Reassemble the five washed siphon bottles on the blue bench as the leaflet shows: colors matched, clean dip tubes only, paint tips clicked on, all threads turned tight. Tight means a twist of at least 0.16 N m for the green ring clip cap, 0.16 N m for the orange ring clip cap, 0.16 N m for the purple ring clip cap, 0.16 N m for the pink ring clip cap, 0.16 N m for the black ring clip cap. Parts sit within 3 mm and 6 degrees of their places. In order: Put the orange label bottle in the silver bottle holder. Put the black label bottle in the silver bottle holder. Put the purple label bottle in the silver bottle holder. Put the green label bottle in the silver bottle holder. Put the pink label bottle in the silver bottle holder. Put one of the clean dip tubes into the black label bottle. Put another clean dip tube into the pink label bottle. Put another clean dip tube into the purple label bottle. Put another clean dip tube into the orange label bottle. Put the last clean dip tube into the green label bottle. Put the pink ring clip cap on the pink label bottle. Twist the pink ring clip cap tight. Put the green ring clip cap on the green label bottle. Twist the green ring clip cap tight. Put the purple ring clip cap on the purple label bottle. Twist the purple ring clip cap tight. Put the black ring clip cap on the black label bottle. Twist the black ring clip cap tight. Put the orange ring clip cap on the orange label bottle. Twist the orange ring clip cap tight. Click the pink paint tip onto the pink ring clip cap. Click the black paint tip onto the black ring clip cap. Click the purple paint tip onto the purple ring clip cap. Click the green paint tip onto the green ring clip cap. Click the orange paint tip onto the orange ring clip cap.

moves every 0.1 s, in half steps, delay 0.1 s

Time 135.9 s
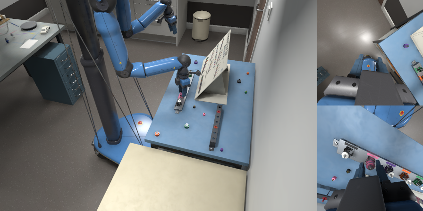C545 R528743517500600500466500594033e449685506 L521712650522597511544500410041e441685611

R498500499500410500500
R500500500500390500500
R500500500500388500500
R500500500500388500500
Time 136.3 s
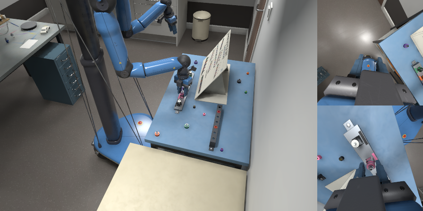C545 R528743517500600500415500552033e448685506 L521712650522597511544500410041e441685611

R498500499500388500500
R498500499500388500500
R500500500500388500500
R499498502500388500500
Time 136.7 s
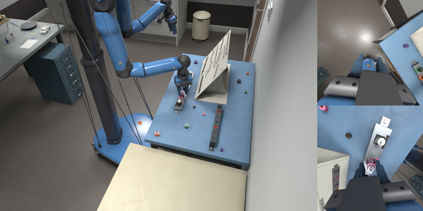C545 R528743517500600500405500469033e448685506 L521712650522597511544500410041e441685611

R499498502500388500500
R500500500498388499500
R500500500498388499500
R500500500499390502500
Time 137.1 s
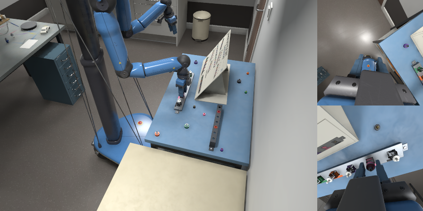C545 R528743517501600500462500408033e448685506 L521712650522597511544500410041e441685611

R500500500499388502500
R500500500500388500500
R500500500500388500500
R500498500500388500500
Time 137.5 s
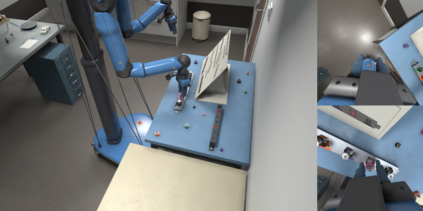C545 R528743517500600500554500416033e448685506 L521712650522597511544500410041e441685611

R500498500500388500500
R500500500500388500500
R500500500498388499500
R500500500498390499500
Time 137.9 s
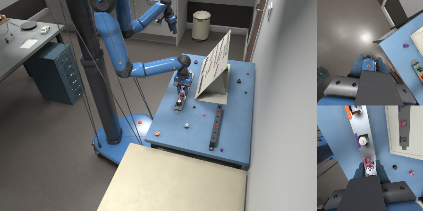C545 R528743517500600500599500486033e448685506 L521712650522597511544500410041e441685611

R498500499500396500466
R500500500500436500500
R500498500500478500500
hold
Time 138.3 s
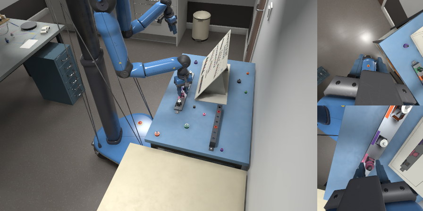C545 R528743517500600500594500535033e448685506 L521712650522597511544500410041e441685611

hold
hold
R500500500500508500500
R500500500500548500500
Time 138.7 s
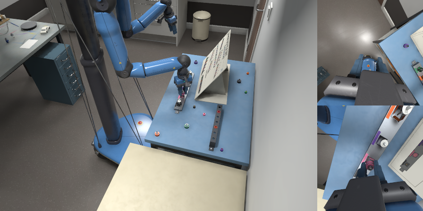C545 R528743517500600500594500533024e448685506 L521712650522597511544500410041e441685611

R500500500500588500500
R500500500500604500500
R500500500500608500500
R502500501500610500500
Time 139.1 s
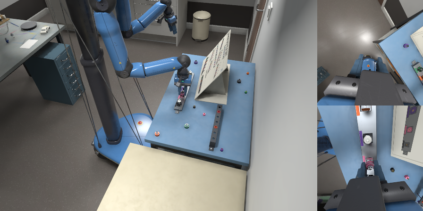C545 R528743517500600500596500471023e448685506 L521712650522597511544500410041e441685611

R502500501500610500500
R502500501501608498500
R502500501501608498500
R502500501501610498500
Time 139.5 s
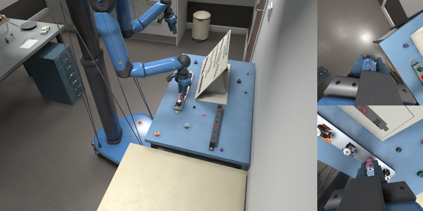C545 R528743517500600500532500405023e448685506 L521712650523597511544500410041e441685611

R502500501501610498500
R502500501501608498500
R502500501501600498500
R502500501500564500500
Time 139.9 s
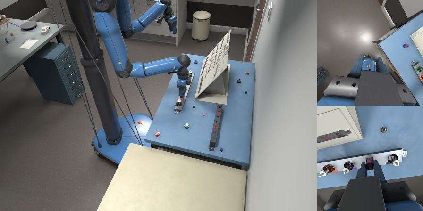C545 R528743517500600499453500411023e448685506 L521712650523597511544500410041e441685611

hold
hold
hold
R502500501501536498500
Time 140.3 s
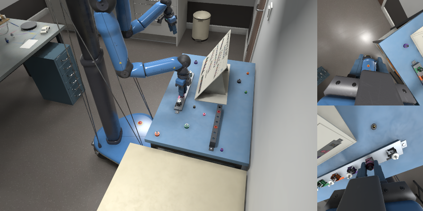C545 R528743517500600499445499417023e449685506 L521712650523597511544500410041e441685611

R502500501501572498500
R502500501501582498500
R502500501501584498500
R503500500501586498500
